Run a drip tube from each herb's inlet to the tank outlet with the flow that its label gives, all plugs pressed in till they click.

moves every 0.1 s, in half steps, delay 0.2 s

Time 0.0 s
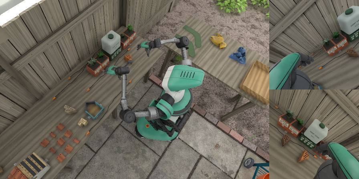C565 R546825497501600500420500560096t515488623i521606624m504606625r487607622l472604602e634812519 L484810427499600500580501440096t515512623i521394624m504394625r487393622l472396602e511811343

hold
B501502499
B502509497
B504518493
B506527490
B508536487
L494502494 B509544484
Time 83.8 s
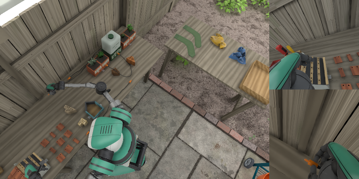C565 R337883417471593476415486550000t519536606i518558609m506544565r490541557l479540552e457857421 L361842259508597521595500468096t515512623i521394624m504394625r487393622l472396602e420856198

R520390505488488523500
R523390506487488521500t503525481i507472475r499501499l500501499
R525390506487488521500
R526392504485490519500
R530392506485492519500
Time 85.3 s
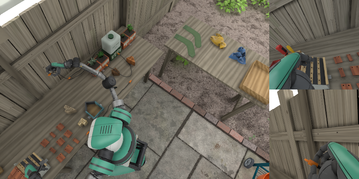C565 R367801419443553437418462543000t518536606i518558609m506545563r490542556l478542551e475844427 L361842259508597521595500468096t515512623i521394624m504394625r487393622l472396602e421856198

R589432506484498503500
R589432506484498503500
R589432506484498505500
R591434506484498505500
R591432506484498503500
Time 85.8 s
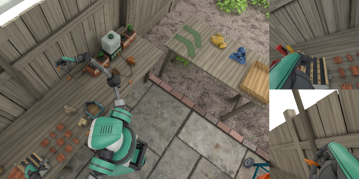C565 R390782420441540430419465547000t518536605i518558609m506545563r490543556l478542551e485842429 L361842259508597521595500468096t515512623i521394624m504394625r487393622l472396602e421856197

R589432506484498503500
R589434506486498503500
R591434506486498503500
R587434506486498501500t503524484i507471473
R571446505488500501500
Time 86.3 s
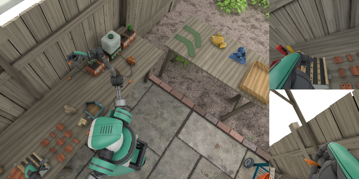C565 R414764421441528424420468551000t518536605i518558609m506545563r490543556l478542551e491837429 L361842259508597521595500468096t515512623i521394624m504394625r487393622l472396602e421856197

R550462502490500503500
R526480500
hold
hold
hold
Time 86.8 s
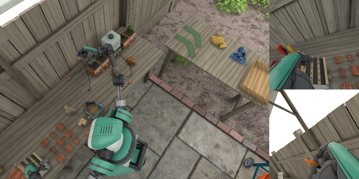C565 R428753421441520422420471553000t518536605i519558609m506545563r490543556l478542551e492832427 L362842259507597521595500468096t515512623i521394624m504394625r487393622l472396602e421856197

hold
hold
hold
hold
hold
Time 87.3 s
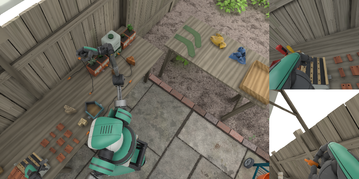C565 R427753422441520422420471553000t518536605i519558609m506545563r490543556l478542551e492832427 L362842259507597521595500468096t515512623i521394624m504394625r487393622l472396602e421856197

Rt503524485i507471472
hold
hold
hold
hold
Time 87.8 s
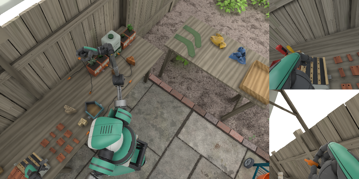C565 R427753422441520422420471553000t518536606i519558609m506545563r490543556l478542551e492832427 L362842259507597521595500468096t515512623i521394624m504394625r487393622l472396602e421856197

hold
hold
hold
hold
hold
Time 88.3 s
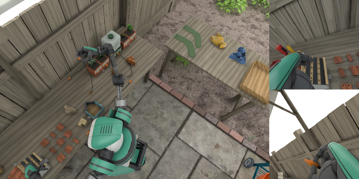C565 R427753422441520422420471553001t518536606i519558608m506545563r490543556l478542551e492832427 L362842259507597521595500468096t515512623i521394624m504394625r487393622l472396602e421856197

hold
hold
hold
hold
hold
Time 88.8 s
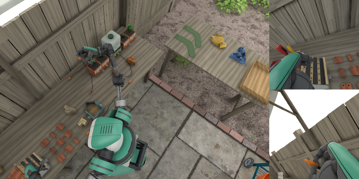C565 R427753422441520422420471553001t518535606i519558608m506545563r490543556l478542551e492832427 L362842259507597521595500468096t515512623i521394624m504394625r487393622l472396602e421856197

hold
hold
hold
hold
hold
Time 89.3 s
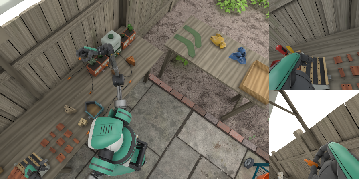C565 R427753422441520422420471553001t518535607i519557608m506545563r490543556l478542551e492832427 L362842259507597521595500468096t515512623i521394624m504394625r487393622l472396602e421856197

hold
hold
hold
Rt503526483i507472474
hold
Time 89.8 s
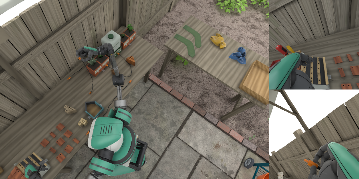C565 R427753422441520422420471553001t518535607i519557608m506545563r490543556l478542551e492832427 L362842259507597521595500468096t515512623i521394624m504394625r487393622l472396602e421856197

hold
hold
hold
hold
hold
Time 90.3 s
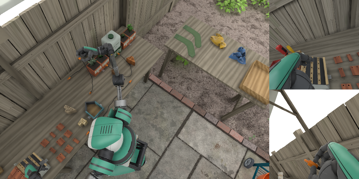C565 R427753422441520422420471553001t518535607i519557608m506545563r490543556l478542551e492832427 L362842259507597521595500468096t515512623i521394624m504394625r487393622l472396602e421856197

hold
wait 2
R496498496 B500499499
R491498493500498500500e502496498 B499498497
R487500489 B498497496
R485500487500498500500 B497495494
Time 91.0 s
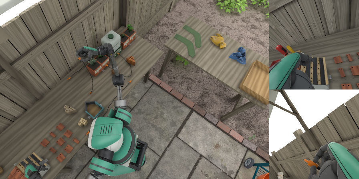C565 R427753421441520422420471553001t518535607i519557608m506545563r490543556l478542551e493832427 L361842260508597521595500468096t515512623i521394624m504394625r487393622l472396602e420856198

R481498481500496500500 B497494493
R476500480 B497493491
R470500476500496500500 B496492489
R466500470500494500500 B495490488
R466498468500494500500t503526482 B495489487
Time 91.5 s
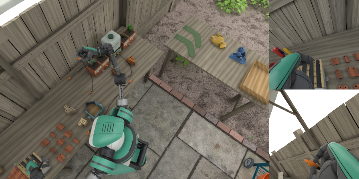C565 R427753421441520422420471553001t518535607i519557607m506545563r490543556l478542551e497832430 L363842267508597521594500465096t515512623i521394624m504394625r487393622l472396602e420856203

R464498467498494500500 B495489486
R457500463498494500500 B494488484
R451500461500494500500 B494487484
R453498457500494500500 B493487483
R451500459500494500500 B493486482
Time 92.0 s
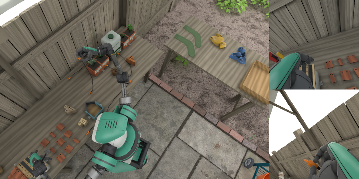C565 R427753421441520422420472553001t518535607i519557607m506545563r490543556l478542551e502831434 L366842279509597521592500460096t515512623i521394624m504394625r487393622l472396602e420856213

R449500456500492500500 B493485481
R449498454500492500500 B493485481
R445500456500492500500 B492485481
R444498452500492500500 B492485480
R446498450500492500500 B492485480
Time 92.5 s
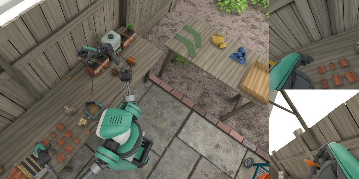C565 R427753422441521422420472553001t518535607i519557607m506545563r490543556l478542551e508829437 L371842295511597520589500454096t515512623i521394624m504394625r487393622l472396602e420856225

R446500452498494502500e471490486 B493485480
R445502454498494500500e471490484 B493484481
R447500456500492500500e467488480 B493485481
R449498456500492500500 B492485481
R453498455500494500500t503526481i507473476 B493486482
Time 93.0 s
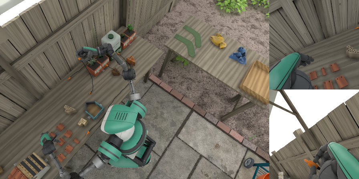C565 R427753422441520422420472553001t518535607i519557607m506545563r490543556l478542551e515826438 L378842311512597519585500448096t515512623i521394624m504394625r487393622l472396602e421856238

R453498455500494500500 B493486483
R453500461500494500500 B494487483
R453502463500494500500 B494488484
R460500467500494502500 B494489486
R464498467500494500500 B495490487
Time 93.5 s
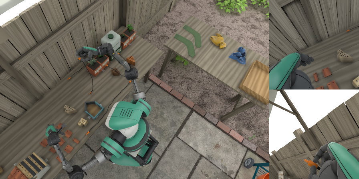C565 R427753422441521422420472553001t518535607i518557607m506545563r490543556l478542551e520823438 L384842324513597518582500442096t515512623i521394624m504394625r487393622l472396602e423856249

R468498468498496500500 B495490488
R470498474498496500500 B496491489
R472502480 B496493491
R481498481500498500500 B497494492
R481500481 B498495494
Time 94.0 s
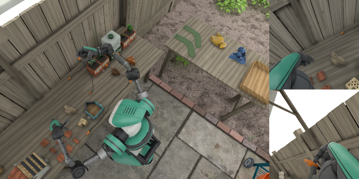C565 R427753422441520422420472553001t518535607i518557608m506545563r490543556l478542551e523821436 L389842333514597518579500439096t515512623i521394624m504394625r487393622l472396602e425856256

R487498487500498500500 B499496495
R492500495
B499499498
hold
hold
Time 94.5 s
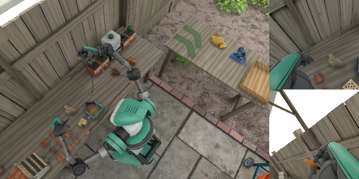C565 R427753422441520422420472553001t518535607i518557608m506545563r490543556l478542551e523820435 L391842336514597517578500438096t515512623i521394624m504394625r487393622l472396602e425856259

hold
hold
hold
hold
hold
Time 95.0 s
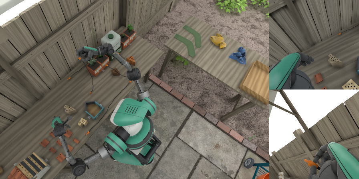C565 R427753422441520422420472553001t518535607i518557608m506545563r490543556l478542551e524821435 L391842336514597517578500438096t515512623i521394624m504394625r487393622l472396602e425856259

hold
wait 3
R519510511504506500500
R538524525508512497500
R559540544512520495500
R574550553516524495500
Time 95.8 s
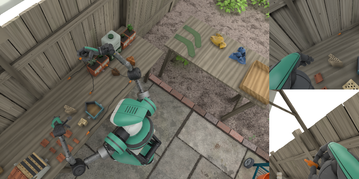C565 R431756424438523425422471556001t518535607i518557608m506545563r490543556l478542551e528823439 L391842336514597518578500438096t515512623i521394624m504394625r487393622l472396602e425856258

R578554555516526493500
R576556553515528491500
R572558551515528489500
R572562551515526489500
R570564551513526487500
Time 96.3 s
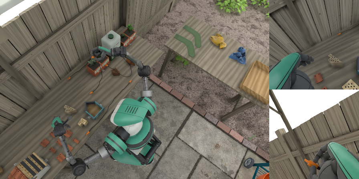C565 R450771439424535446436468570001t518535607i518557608m506545563r490543556l478542551e552832451 L391842336514597517578500438096t515512623i521394624m504394625r487393622l472396602e425856258

R566568549513528485500
R564570548513528485500
R561572546511528485500t503526480
R557576546509528483500
R553578544509528483500
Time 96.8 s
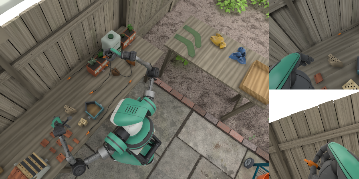C565 R468790453418549471452467581001t518535607i518557608m506545563r490543556l478542551e572842453 L391842336514597517578500438096t515512623i521394624m504394625r487393622l472396602e425856258

R551582544509528483500
R549584543507528481500
R547584541505528482500
R547586541503528482500
R545588541503528482500
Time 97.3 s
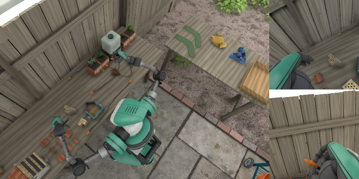C565 R482812465422562495469468589001t518535607i518557608m506545563r490543556l478542551e587852450 L391842336514597517578500438096t515512623i521394624m504394625r487393622l472396602e425856258

R543586543501530482500
R541584545501530480500
R540584549499530480500
R534586554497530480500
R530584556497532482500
